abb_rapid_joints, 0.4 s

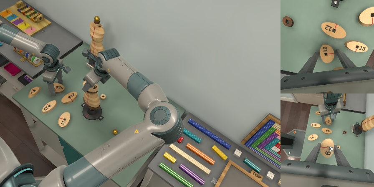R joints 116 26 -109 107 -62 56 -19, 554 9 234, -1 37 -93, 100 1 -1, 53. L joints 87 47 -102 115 -98 78 2, 538 242 13, 0 0 -100, -92 -40 0, 77. Torso joints 659. Base. Camera 51 -503 1199, 52 27 -81, 60 -79 13
T_ROB_R: MoveAbsJ [116.0,25.9,-109.1,106.5,-61.7,56.4,-19.2], vmax, fine, tool0;
T_ROB_R: g_MoveTo 53.4;
T_ROB_L: MoveAbsJ [86.9,47.4,-102.3,114.5,-98.3,77.8,1.8], vmax, fine, tool0;
T_ROB_L: g_MoveTo 76.6;
Set_torso [659.3];
Set_base [0.0,0.0,0.0];

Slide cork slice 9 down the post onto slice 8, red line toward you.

T_ROB_R: MoveAbsJ [115.3,25.8,-109.8,107.0,-62.9,55.3,-18.8], vmax, fine, tool0;
T_ROB_R: g_MoveTo 41.7;
T_ROB_L: MoveAbsJ [86.9,47.3,-102.4,114.5,-98.4,77.7,1.8], vmax, fine, tool0;
Set_torso [660.3];
Set_base [0.0,-0.1,0.0];
